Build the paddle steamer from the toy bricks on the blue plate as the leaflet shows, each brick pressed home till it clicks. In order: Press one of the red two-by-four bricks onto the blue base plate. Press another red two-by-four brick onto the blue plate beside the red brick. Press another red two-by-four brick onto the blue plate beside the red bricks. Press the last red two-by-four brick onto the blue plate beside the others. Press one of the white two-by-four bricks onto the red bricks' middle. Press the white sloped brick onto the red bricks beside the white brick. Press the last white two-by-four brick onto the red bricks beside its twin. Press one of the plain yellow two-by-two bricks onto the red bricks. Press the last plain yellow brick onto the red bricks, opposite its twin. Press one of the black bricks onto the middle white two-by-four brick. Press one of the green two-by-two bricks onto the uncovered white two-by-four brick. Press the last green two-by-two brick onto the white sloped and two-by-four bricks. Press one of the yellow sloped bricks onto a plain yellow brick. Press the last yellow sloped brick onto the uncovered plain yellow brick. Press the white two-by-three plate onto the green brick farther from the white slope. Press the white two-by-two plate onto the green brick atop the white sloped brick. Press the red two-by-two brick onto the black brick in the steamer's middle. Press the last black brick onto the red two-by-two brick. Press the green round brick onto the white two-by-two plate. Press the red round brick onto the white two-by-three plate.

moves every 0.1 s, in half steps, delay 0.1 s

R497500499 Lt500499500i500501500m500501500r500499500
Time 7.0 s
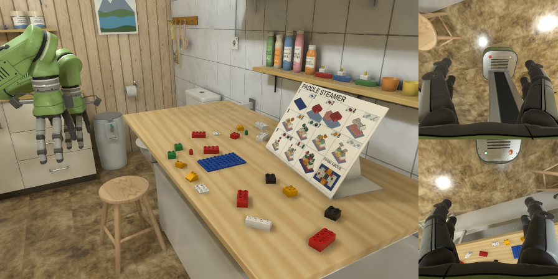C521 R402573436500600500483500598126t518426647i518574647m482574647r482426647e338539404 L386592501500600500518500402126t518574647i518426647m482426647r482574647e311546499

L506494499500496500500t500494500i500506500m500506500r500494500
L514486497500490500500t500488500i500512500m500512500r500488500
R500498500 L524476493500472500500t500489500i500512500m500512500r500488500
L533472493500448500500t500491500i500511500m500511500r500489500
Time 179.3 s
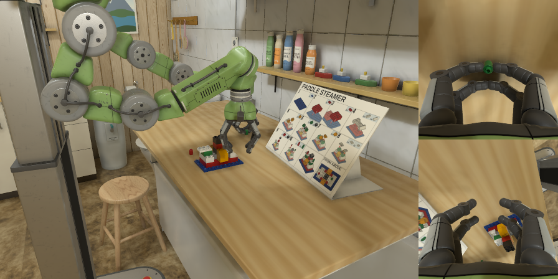C521 R524591466500600501400500508040t518472646i518528646m482527646r482473646e454552445 L541622589500600500409500459010t518512630i518486630m482495629r482505630e470549559

R521540435499518498500 Lm500515491
R511534464499510498500
R503526485
R500514496
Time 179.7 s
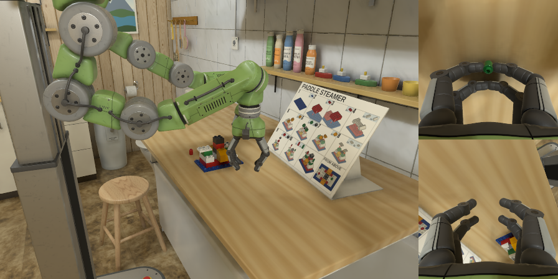C521 R528599455500600501402500519040t518472646i518528646m482527646r482473646e455557441 L541622589500600500409500459010t518512630i518486630m482495629r482505630e470548559

hold
R497498499500502500500
hold
hold
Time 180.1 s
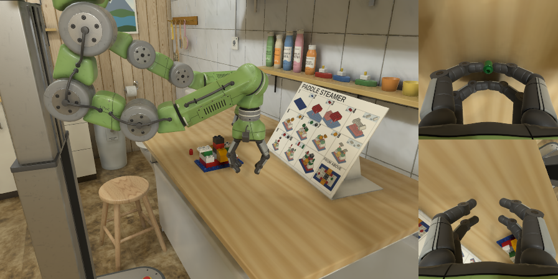C521 R528600455500600500402500520040t518472646i518528646m482527646r482473646e455558441 L540622589500600500409500459010t518512630i518486630m482495629r482505630e470548559

hold
hold
hold
L496496500
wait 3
L496484498
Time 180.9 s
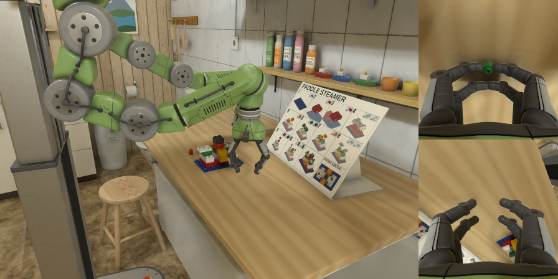C521 R528600455500600500402500520040t518472646i518528646m482527646r482473646e455558441 L540622589500600500409500459010t518512630i518486630m482495629r482505630e470548559

L494468494
L491444480500506500500
L483428462500514500500
L474424434500522500500
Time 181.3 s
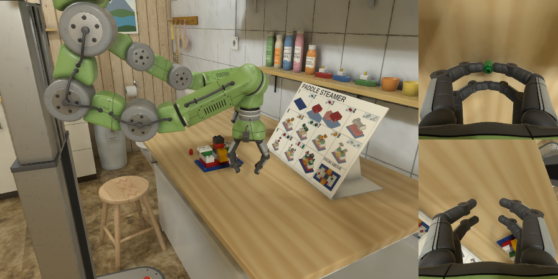C521 R528600455500600500402500520040t518472646i518528646m482527646r482473646e455558441 L540616587500600500408500460010t518512630i518486630m482495629r482505630e468551558

L466432411501528502500
L464444396501534502500
L463456390501536502500
L462468388499538503500
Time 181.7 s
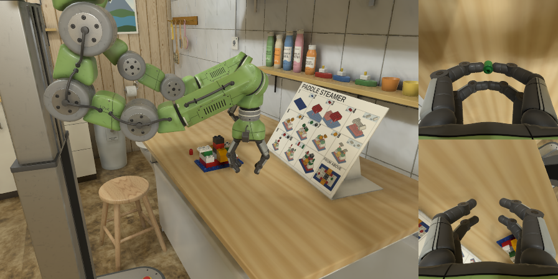C521 R528600455500600500402500520040t518472646i518528646m482527646r482473646e455558441 L534602571501600501402502478010t518512630i518486630m482495629r482505630e461560549

L459476388499538503500
L459484388499538503500
L458490386501538502500
L459498388501538502500
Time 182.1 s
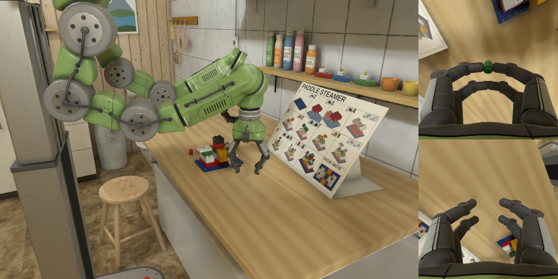C521 R528600455500600500402500520040t518472646i518528646m482527646r482473646e455558441 L527597551502600502400502501010t518512630i518486630m482495629r482505630e454563538

L461506396501536502500
L469516414498530501500
L476522433498522501500
L484522461498514501500
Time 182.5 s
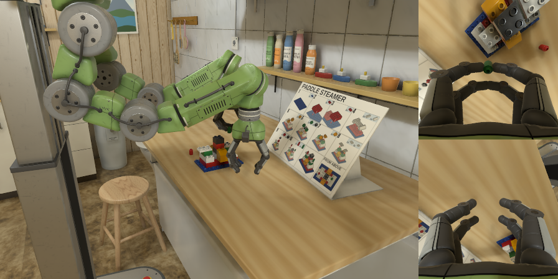C521 R528600455500600500402500520040t518472646i518528646m482527646r482473646e455558441 L519598526503600502404502529010t518512630i518486630m482495629r482505630e446565529

L489520481
L494510494500502500500
L497502499
hold
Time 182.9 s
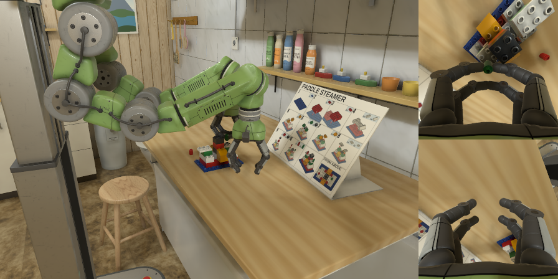C521 R528600455500600500402500520040t518472646i518528646m482527646r482473646e455558441 L517602521502600502407501535010t518512630i518486630m482495629r482505630e444568527

hold
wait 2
L498500501
hold
hold
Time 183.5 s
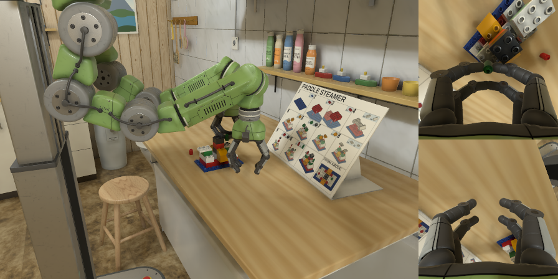C521 R528600455500600500402500520040t518472646i518528646m482527646r482473646e455558441 L517602521502600502407501536010t518512630i518486630m482495629r482505630e445568527

L498498501
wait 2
L497504502498500501500
L499508503497500502500
L499510503
L498510501
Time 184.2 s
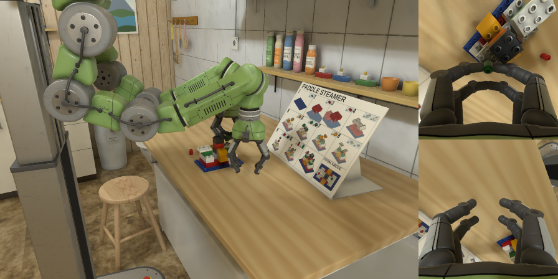C521 R528600455500600500402500520040t518472646i518528646m482527646r482473646e455558441 L517603521501600501407501536010t518512630i518486630m482495629r482505630e445568528

L497508499
L497508499
L496510500
L496510500
